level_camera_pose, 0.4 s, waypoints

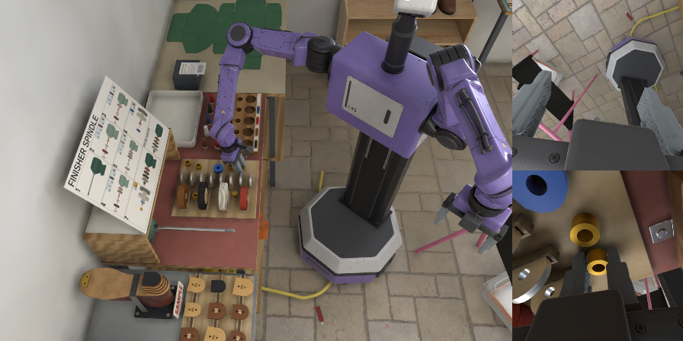R -109 1329 947, 24 97 -8, 31 0 95, 22. L 420 854 422, 0 100 0, -73 0 69, 94. Camera 1347, -3 82 57, 100 4 0
R473832487524597492531500595022 L605714356500600500427500569094

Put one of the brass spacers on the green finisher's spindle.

R473827487523597492531501595010 L605714355500600500427500569094
